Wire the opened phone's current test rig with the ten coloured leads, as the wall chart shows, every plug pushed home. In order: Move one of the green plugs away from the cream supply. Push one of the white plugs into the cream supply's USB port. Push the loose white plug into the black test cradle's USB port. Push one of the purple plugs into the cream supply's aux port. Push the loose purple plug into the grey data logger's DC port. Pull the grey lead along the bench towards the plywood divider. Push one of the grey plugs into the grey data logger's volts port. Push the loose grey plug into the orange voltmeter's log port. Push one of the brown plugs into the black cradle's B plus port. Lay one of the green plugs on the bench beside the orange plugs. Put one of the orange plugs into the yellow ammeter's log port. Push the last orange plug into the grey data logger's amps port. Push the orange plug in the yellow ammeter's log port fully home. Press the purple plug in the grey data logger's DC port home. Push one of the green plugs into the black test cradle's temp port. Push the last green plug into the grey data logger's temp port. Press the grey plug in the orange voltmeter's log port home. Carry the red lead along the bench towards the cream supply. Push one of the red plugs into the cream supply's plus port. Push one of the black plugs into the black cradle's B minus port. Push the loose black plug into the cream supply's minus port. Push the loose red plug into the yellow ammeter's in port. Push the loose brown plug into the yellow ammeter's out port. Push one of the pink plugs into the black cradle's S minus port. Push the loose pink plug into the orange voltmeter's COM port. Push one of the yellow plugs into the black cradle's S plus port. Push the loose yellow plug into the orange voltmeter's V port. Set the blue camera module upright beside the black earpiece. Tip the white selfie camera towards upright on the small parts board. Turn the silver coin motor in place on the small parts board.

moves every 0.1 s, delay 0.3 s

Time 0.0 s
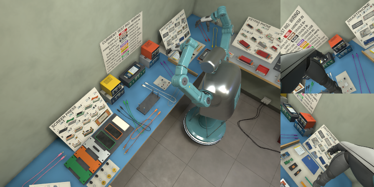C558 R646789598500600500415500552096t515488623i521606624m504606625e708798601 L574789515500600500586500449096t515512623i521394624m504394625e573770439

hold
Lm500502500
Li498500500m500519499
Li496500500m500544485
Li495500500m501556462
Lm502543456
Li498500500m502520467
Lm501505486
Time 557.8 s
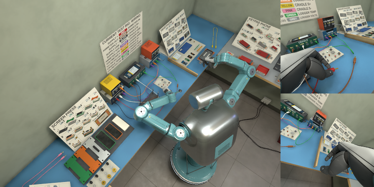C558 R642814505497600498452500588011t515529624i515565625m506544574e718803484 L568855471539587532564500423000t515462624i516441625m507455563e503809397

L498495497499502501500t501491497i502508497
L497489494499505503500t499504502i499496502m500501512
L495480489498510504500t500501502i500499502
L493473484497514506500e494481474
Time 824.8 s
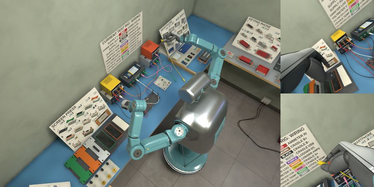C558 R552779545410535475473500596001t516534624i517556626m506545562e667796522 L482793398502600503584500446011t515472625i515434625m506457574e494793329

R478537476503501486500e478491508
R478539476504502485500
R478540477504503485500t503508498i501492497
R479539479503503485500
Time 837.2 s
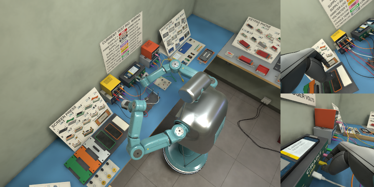C558 R507857514455581538565500576004t513533624i516559626m507545563e577801500 L482794398502600503584500446011t515472625i515434625m506457574e494793329

R524461488498487497500m500497505e525455516
R525463488498485497500m500499504e528455514
R524468488499484498500m500499503e530465514
R520477489499483499500m500500502e528478514
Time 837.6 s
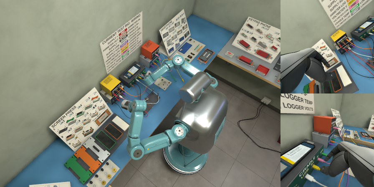C558 R514844509453582532557500582012t514528624i515566626m507544569e585788507 L482794398502600503584500446011t515472625i515434625m506457574e494793329

R517483489499482500500m500501502
R516488489499482500500
R515490489499482501500
R515492489499482501500
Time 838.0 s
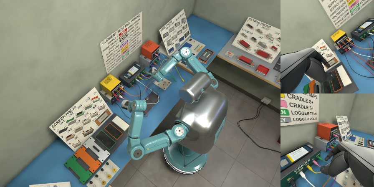C558 R523832504448583519535500594011t515528624i515566626m507542572e597777513 L482794398502600503584500446011t515472625i515434625m506457574e494794329

R515492489499481501500
R514492490500481501500
R514492490500482501500
R514492489499482501500
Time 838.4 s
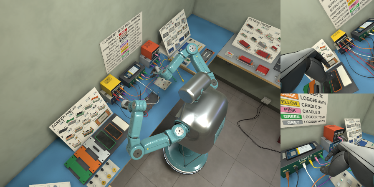C558 R530828498444582504509501600011t515528624i515566626m507543574e609775518 L482793398502600503584500445011t515472625i515434625m506457574e494793329

R514491489499482501500
R514491490500482501500
R514492490500482502500
R513492489499481502500
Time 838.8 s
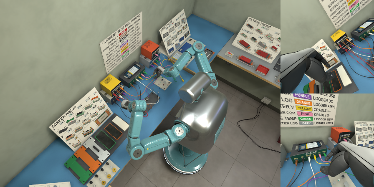C558 R536824493444581486479501598011t515528624i515566626m507543574e622776523 L482793398502600503584500445011t515472625i515434625m506457574e494793329

R513492489499481501500
R514492490499482501500
R514492489499482501500
R513492489499482501500
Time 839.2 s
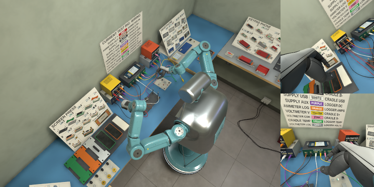C558 R542821488447580473456501590011t515528624i515566626m507543574e635780526 L482793398502600503584500445011t515472625i515434625m506457574e494793329

R512492490499482501500
R511493491500484501500
R509494493500488501500
R505496496500493501500
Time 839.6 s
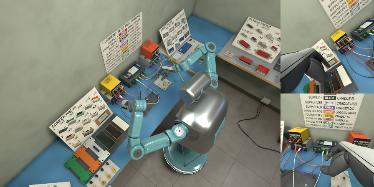C558 R548817483455579460434501575011t515528624i515566626m507543574e647784526 L482793398502600503584500446011t515472625i515434625m506457574e494793329

hold
hold
hold
hold
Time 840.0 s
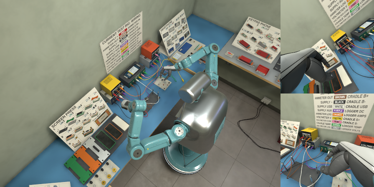C558 R551815480460579453424499565011t515528624i515566626m507543574e651786526 L482793398502600503584500446011t515472625i515434625m506457574e494793329

hold
R500501500
hold
R500501500
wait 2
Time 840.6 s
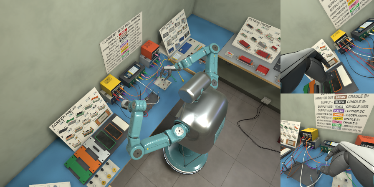C558 R551816480460579453424500565011t515528624i515566626m507543574e651786526 L482793398502600503584500446011t515472625i515434625m506457574e494793329

B500499500
B499494502
B498485505
B497474508
B495463511
B494454514
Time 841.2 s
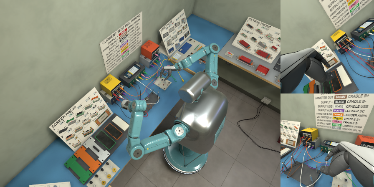C558 R551816481460579453424500564011t515528624i515566626m507543574e652786528 L483794398502600503584500446011t515472625i515434625m506457574e497793330

B493447516
B493441518
B493437519
B492434520
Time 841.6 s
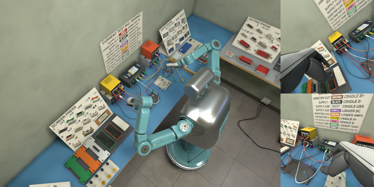C558 R562816493462579452421500561011t515528624i515566626m507543574e660786543 L497793407502600503586500449011t515472625i515434625m506457574e512793339

B492434520
B493436520
B493440519
B493445517
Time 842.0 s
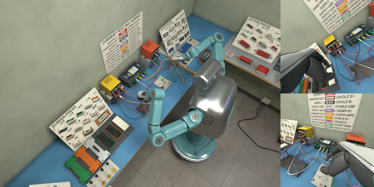C558 R574816508465579450418500557011t515528624i515566626m507543574e670786566 L514794419501600503589500454011t515472625i515434625m506457574e535793353

B494451515
B495459513
B496469510
B497480506
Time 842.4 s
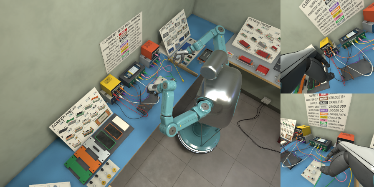C558 R585816524468579448415500552011t515528624i515566626m507543574e678786586 L530793431501600503591500459011t515472625i515434625m506457574e554793367

B499491503
hold
hold
hold
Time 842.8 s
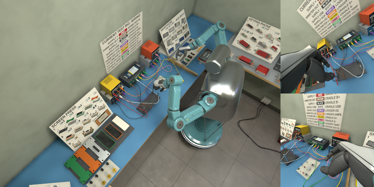C558 R590816532469579447413500550011t515528624i515566626m507543574e680786594 L538793438501600503592500462011t515472625i515434625m506457574e562793372

hold
hold
hold
R502506499500496500500
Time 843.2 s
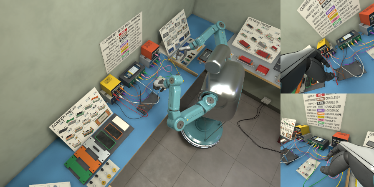C558 R590816531469579447413500550011t515528624i515566626m507543574e680786594 L537793437501600503592500462011t515472625i515434625m506457574e562793372

R504514498500492500500
R505522497500488500500
R506528495500484500500
R508531495500482500500
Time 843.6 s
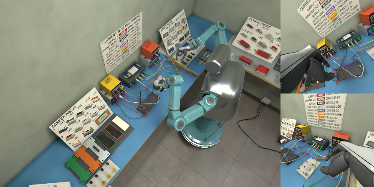C558 R590817531471579446411500546011t515528624i515566626m507543574e681788594 L537793437501600503592500462011t515472625i515434625m506457574e562793372

R508531495500481500500
R508532495499481500500
R507532494499481500500
R507532495500482500500e494508501
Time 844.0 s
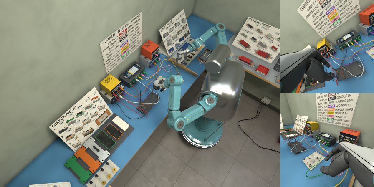C558 R594829529485579441403500525011t515528624i515566626m507543574e684794595 L537793438501600503592500462011t515472625i515434625m506457574e562793372

R508532494501482500500e491507501
R508531494500481500500e488508501
R507530494500482500500e487512501
R505525496500485501500e488511500
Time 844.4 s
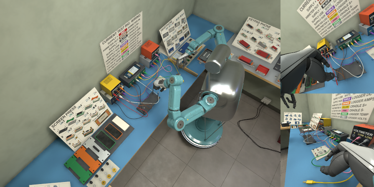C558 R598843526502579438400500498011t515528624i515566626m507543574e682799596 L537793438501600503592500462011t515472625i515434625m506457574e562793372

R505518496500489501500e491508500
R503509498e494504499
Re500503500
hold
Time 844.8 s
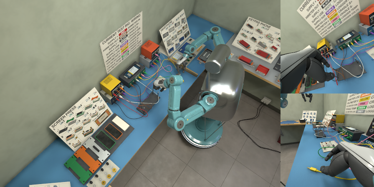C558 R601855524517579440404500473011t515528624i515566626m507543574e677803596 L537793437501600503592500462011t515472625i515434625m506457574e562793372

hold
hold
hold
hold
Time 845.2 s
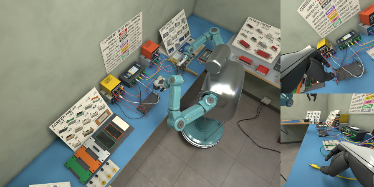C558 R602856524517579441404500472011t515528624i515566626m507543574e677804596 L537793438501600503592500462011t515472625i515434625m506457574e562793372

hold
R499500499
hold
R500500500
hold
R501501497
R503505492
